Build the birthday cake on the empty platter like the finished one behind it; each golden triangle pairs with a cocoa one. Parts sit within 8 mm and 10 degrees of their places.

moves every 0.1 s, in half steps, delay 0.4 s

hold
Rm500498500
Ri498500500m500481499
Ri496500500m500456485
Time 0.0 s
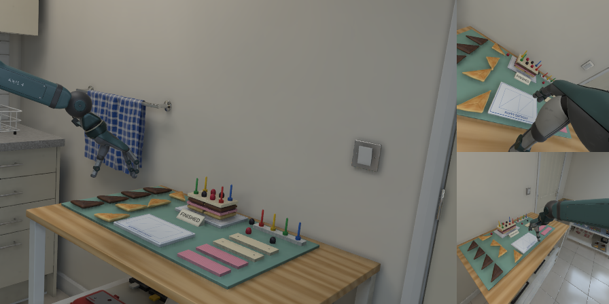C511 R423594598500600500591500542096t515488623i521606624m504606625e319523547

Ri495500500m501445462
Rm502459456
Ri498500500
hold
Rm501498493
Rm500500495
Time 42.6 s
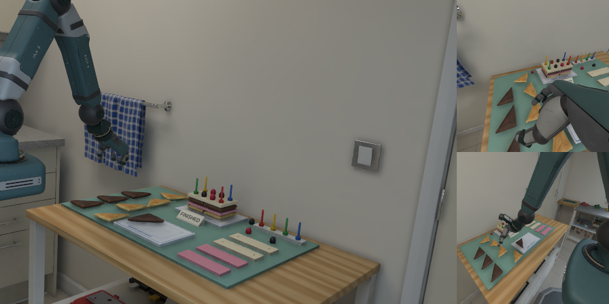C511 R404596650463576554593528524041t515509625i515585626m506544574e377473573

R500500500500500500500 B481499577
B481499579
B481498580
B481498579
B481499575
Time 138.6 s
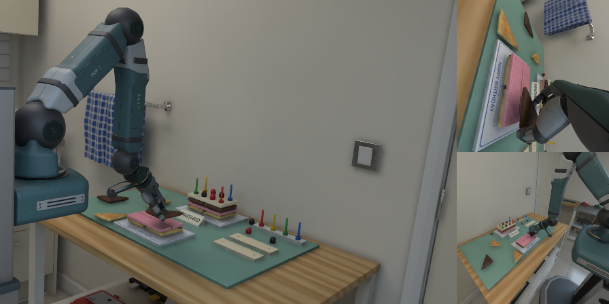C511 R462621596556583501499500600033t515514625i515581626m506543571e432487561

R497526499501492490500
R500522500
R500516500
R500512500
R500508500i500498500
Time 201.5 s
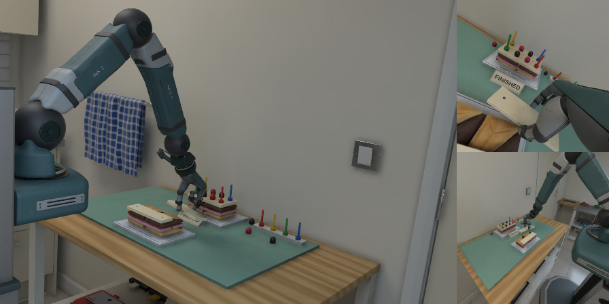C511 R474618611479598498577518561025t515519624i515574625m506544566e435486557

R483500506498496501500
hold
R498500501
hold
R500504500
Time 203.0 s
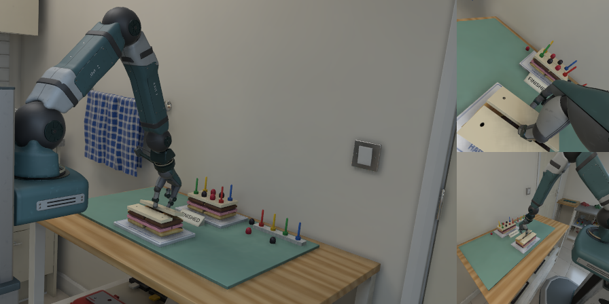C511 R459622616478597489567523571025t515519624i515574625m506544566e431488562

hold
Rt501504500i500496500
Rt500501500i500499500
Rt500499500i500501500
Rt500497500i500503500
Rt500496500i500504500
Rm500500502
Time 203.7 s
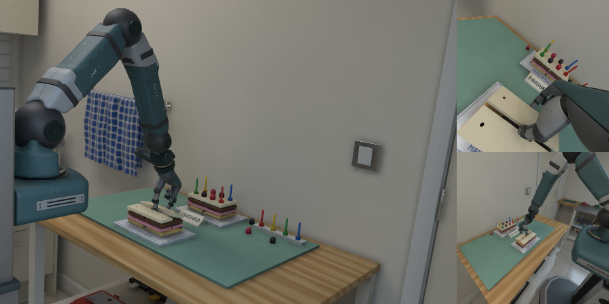C511 R459622616478597489567523571025t516518624i515574625m506544566e431488563

Ri500503500m500500505
Rm500500506
Rm500500506
R500494500
R500488500
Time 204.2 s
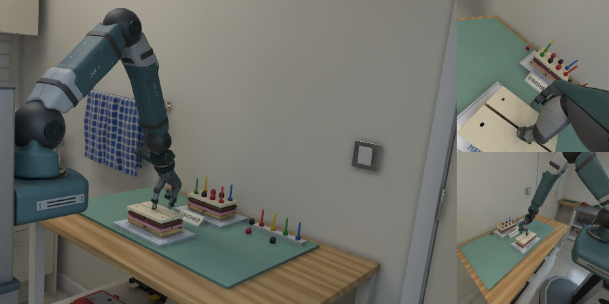C511 R459622616478597489567523571032t515514624i515579625m506543568e431488563

R499482498m500500501
R499478498
R500482500
R500486500
R500492500
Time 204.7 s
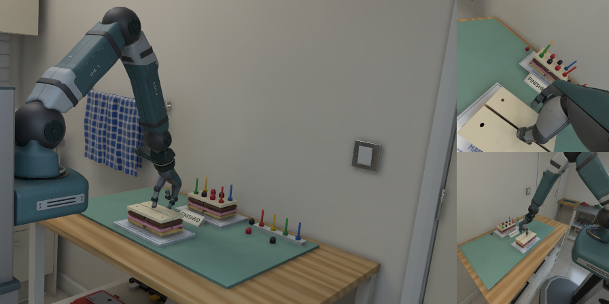C511 R459620616478597489567523571032t515514624i515580625m506543574e430486561

hold
hold
R518500503502502499500t500505500i500494500
R538500505502504496500i500490500
R560504506504506495500t500505500i500495500
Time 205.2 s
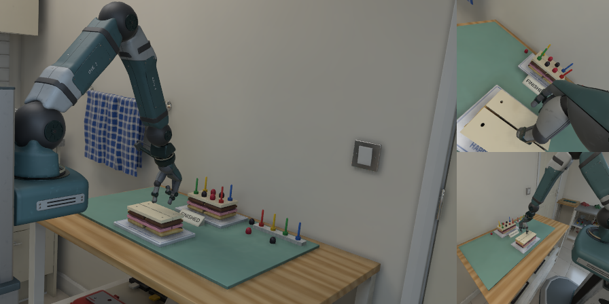C511 R459617616478597489567523571032t515514624i515580625m506543574e429484559

R577508507503506493500t500504500i500495500
R591514507505506492500t500504500
R602516510505508490500t500504500
R606518508505506490500t500501500i500498500
R606520508505506490500t500505499i501494499m500500499
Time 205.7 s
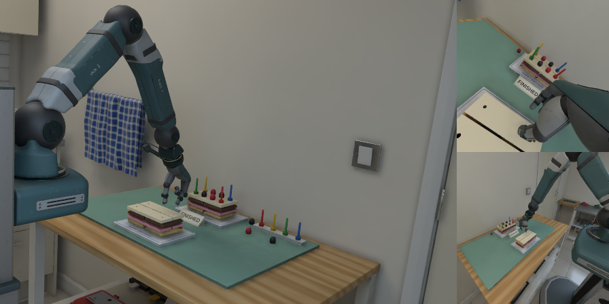C511 R471618617481598492570520569023t516519624i515572625m506543574e434488560

R604520509505506490500t499501500i500498500m500500501
R604522509504504488500t499501500i499501500m500500501
R606522508504504488500i499503500
R604524509503504489500
R594524508503502489500i500501500
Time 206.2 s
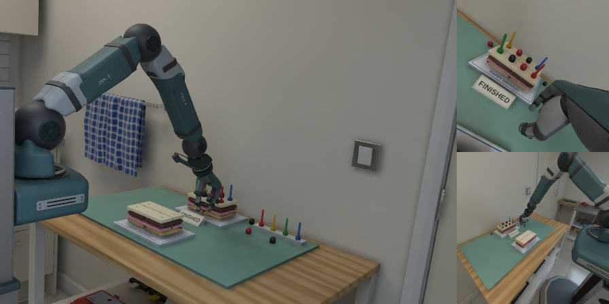C511 R499623621489599497575511565016t516524624i516566625m506543573e447499562

R584522507503502489500
R564518505502502492500
R544516503
R523510503502500496500
hold
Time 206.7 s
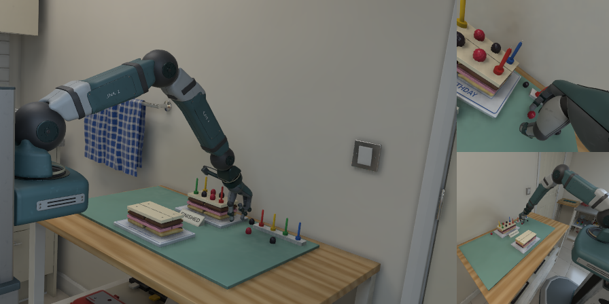C511 R523629623497600499578503563018t515524624i515569625m507543575e456511562

hold
hold
R501512497500500500500
R501524497
R502526499
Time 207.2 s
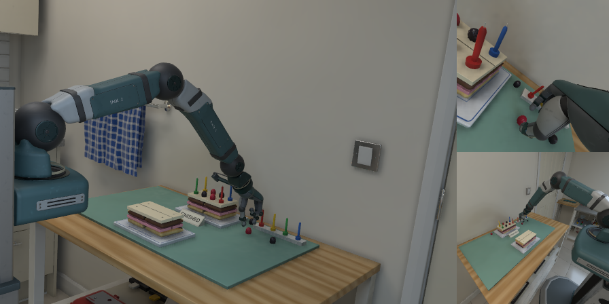C511 R531632624500600500578500562018t515524624i515570625m507543575e460519563

R500522500
R499516498
R500510500
R500504500
hold
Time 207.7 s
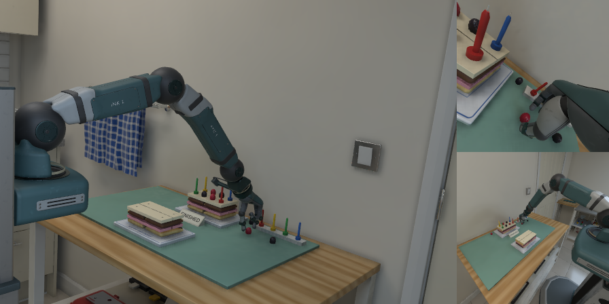C511 R531636624500600500578500562018t515524624i515570625m507543575e461522563

hold
hold
Rt500505500i500496500
hold
Ri500495500
Rt500504500i500495500
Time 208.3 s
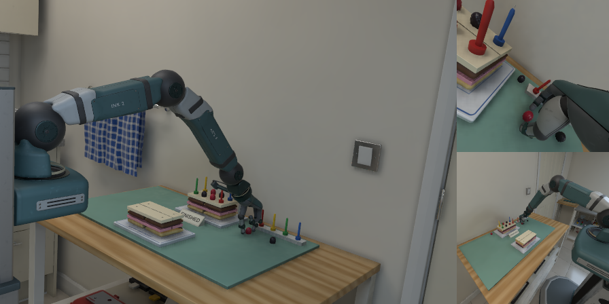C511 R531638624500600500578500562018t515524624i515570625m507543575e461524563

Rt500504500i500495500
Ri500495500
Rt500501500i500499500
Rt500501499i500498499m500500499
Rt500502499m500500497
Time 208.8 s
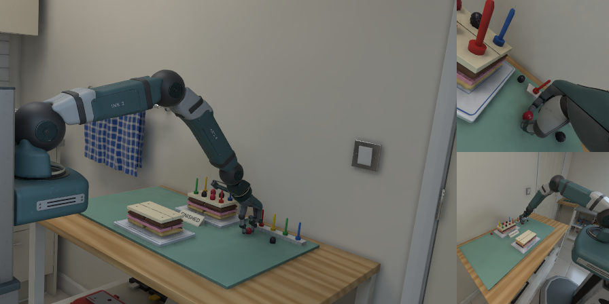C511 R531638624500600500578500562008t515530624i515563625m507543575e461524563

Rt500503499i500496499
Rm500500497
hold
Ri500498500
R500498500
R500488500
R497474499
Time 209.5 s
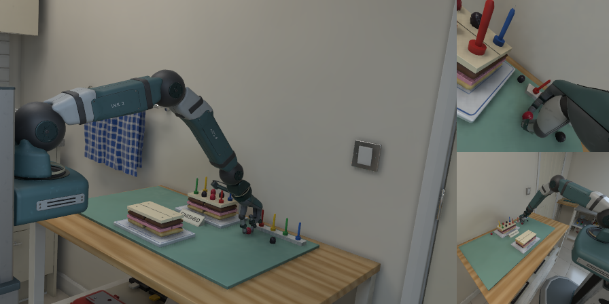C511 R531638624500600500578500562007t515530624i515561625m507544571e461524563

R474456492500498500500
R447446486500496500500
R422448480500494500500
R404460474498492501500
R398468471498492501500
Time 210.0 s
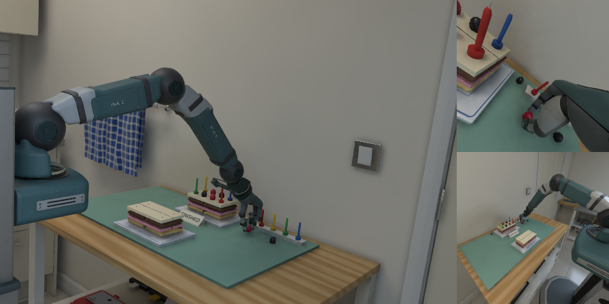C511 R531635624500600500578499562007t515531624i515561626m507544571e461521563

R396472472498492501500
R394474473498490501500
R392476473498490501500
R393478474499490503500
R393480474499488503500
